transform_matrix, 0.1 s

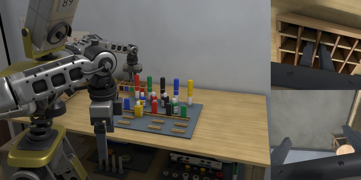R 301 -364 1127, 0 0 -100, 0 100 0, 110. L 291 699 873, 0 0 -100, 95 -32 0, 13. Base. Camera 423 -987 1524, -7 92 -38, 100 6 -4
right matrix: -1.000 0.000 0.000 0.301 0.000 1.000 0.000 -0.364 0.000 0.000 -1.000 1.127; gripper: 0.110
left matrix: 0.315 0.949 0.000 0.291 0.949 -0.315 -0.001 0.699 0.000 0.000 -1.000 0.873; gripper: 0.013
base: 0.000 0.000 0.000

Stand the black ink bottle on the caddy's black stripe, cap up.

left matrix: 0.315 0.949 0.000 0.291 0.949 -0.315 -0.001 0.699 -0.001 0.000 -1.000 0.876
